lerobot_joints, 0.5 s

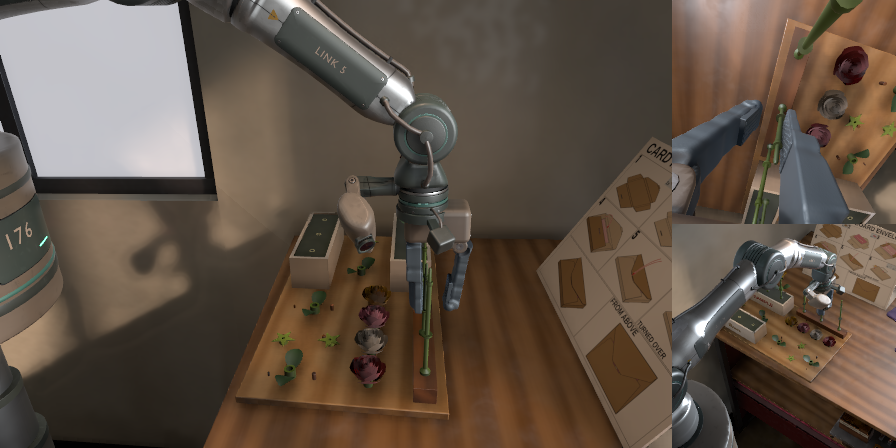R joints 8 76 52 0 50 -87, 759 -101 914, 3 -1 -100, -98 18 -3, 28. Torso joints 378. Base. Camera 630 -675 1302, 2 91 -41, 100 -3 -4
{"j1.pos": 7.8, "j2.pos": 75.9, "j3.pos": 51.9, "j4.pos": -0.2, "j5.pos": 50.2, "j6.pos": -87.0, "grip.pos": 32, "t1.pos": 377.5, "forward.pos": 0.0, "left.pos": 0.0, "turn_left.pos": 0.0}

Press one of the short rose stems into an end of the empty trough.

{"j1.pos": 7.8, "j2.pos": 75.8, "j3.pos": 52.2, "j4.pos": -0.2, "j5.pos": 50.0, "j6.pos": -87.1, "grip.pos": 0, "t1.pos": 377.5, "forward.pos": 0.1, "left.pos": 0.0, "turn_left.pos": 0.0}
